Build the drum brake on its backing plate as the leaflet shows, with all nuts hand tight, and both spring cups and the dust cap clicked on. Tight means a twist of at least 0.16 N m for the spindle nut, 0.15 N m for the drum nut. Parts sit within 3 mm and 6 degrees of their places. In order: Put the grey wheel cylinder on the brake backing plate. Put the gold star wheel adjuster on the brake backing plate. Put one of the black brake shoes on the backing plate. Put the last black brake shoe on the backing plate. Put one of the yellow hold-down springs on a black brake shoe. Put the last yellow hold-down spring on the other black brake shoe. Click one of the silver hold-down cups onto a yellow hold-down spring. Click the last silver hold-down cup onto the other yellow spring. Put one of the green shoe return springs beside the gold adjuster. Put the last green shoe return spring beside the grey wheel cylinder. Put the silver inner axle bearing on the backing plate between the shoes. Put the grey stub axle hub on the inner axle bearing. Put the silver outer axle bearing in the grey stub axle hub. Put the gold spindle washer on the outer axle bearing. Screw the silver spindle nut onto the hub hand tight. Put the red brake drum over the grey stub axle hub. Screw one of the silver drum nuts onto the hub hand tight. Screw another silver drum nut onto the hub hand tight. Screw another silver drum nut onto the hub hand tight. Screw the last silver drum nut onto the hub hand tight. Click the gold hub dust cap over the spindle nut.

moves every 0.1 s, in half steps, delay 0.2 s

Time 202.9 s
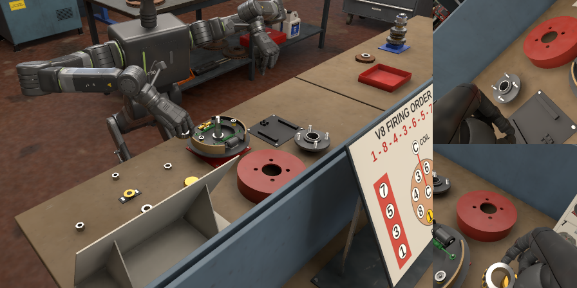C535 R475658498519594528582500443027t515517624i516573625m506544563r490543556l478542551e370616511 L545646576500600499444500583000t514463623i518451625m506456568r490459561l479460555e564619666

R569498592503478499500e570490491 Li500498500
R567500591503478497500e573492495 Li500498500
R559508584503480497500e571496496 Li500498500
R545514561503484499500 Li500498500
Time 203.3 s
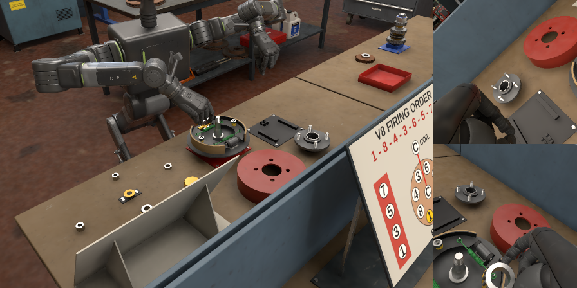C535 R491658519514594532591500459027t516517624i516573625m506544563r490543556l478542551e383613510 L545646576500600499444501583000t514463623i518451625m506456568r490459561l479460555e564619666

R528518539501490498500 Li500498500
R510512517 Li500498500
R500504506 Li500498500
Li500498500
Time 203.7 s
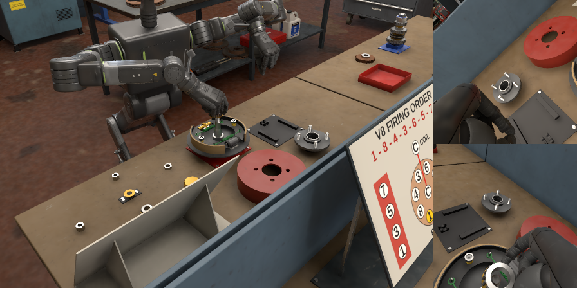C535 R501661532511593535595500469027t516517624i516573625m506544563r490543556l478542551e394613509 L545646577500600499444500583000t514463623i518451625m506456568r490459561l479460555e564619667

Li500498500
Li500498500
Li500498500
Li500498500
R496498499 Li500498500
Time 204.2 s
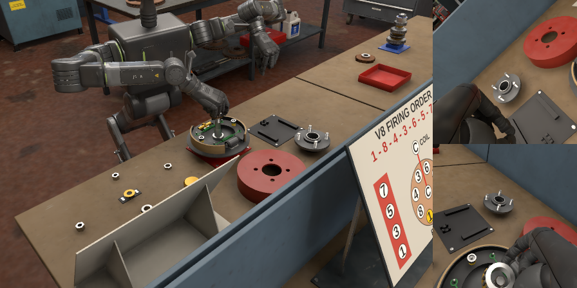C535 R502662533512593535595500470027t516517624i516573625m506544563r490543556l478542551e395613509 L545646577500600499444501583000t514463623i518451625m506456568r490459561l479460555e564619667

Li500498500
R496498499 Li500498500
Li500498500
Li500498500
Li500498500
R498510499 Li500498500
R501526498499500502500 Li500498500
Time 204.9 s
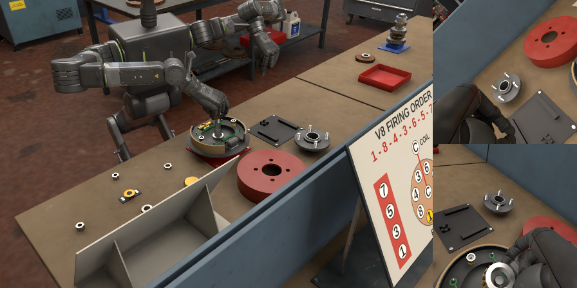C535 R501662532512593535595500470027t516517624i516573625m506544563r490543556l478542551e395614509 L545646577500600499444500583000t514463623i519451625m506456568r490459561l479460555e564619667

R501544496 Li500498500
R501550498499500502500 Li500498500
R498552499e508518497 Li500498500
R497546501e510516497 Li500498500
